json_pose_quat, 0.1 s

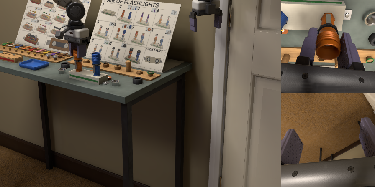R 103 -250 207, 0 -3 -100, 4 -100 3, 94. L 269 229 103, 0 1 -100, 88 48 0, 35. Base. Camera -1505 541 609, 89 -29 -36, -31 -95 -1
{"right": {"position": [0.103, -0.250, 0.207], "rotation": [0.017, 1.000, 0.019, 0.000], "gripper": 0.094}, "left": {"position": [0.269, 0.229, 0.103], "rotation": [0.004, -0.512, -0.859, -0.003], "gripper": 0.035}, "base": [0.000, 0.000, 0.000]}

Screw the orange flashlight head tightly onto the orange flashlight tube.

{"left": {"position": [0.270, 0.229, 0.103], "rotation": [0.003, -0.687, -0.726, -0.004], "gripper": 0.000}}
